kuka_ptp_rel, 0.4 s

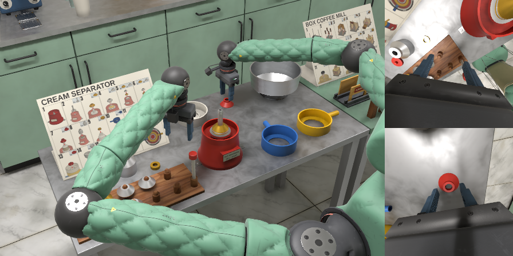R joints 104 20 -112 64 -71 80 -53, 992 -108 51, 0 0 -100, 100 5 0, 50. L joints 101 55 -85 113 -79 100 7, 700 267 178, 0 0 -100, -78 -63 0, 70. Torso joints 462. Base. Camera -320 736 1046, 71 -36 -60, -48 -88 -3

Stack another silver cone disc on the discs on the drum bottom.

R: PTP_REL {A1 -0.04, A2 0.01, A3 0.00, A4 -0.05, A5 0.01, A6 -0.01, A7 -0.06}
L: PTP_REL {A1 -2.94, A2 7.92, A3 -2.32, A4 0.95, A5 -3.95, A6 -2.98, A7 -7.63}
